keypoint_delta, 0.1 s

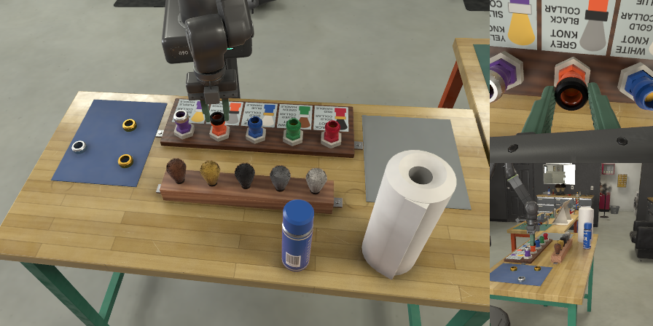R -113 714 744, 0 100 0, 100 0 3, 35. Camera 1566, -5 77 64, 100 6 0

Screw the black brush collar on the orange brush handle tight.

R499500500508499501492499500
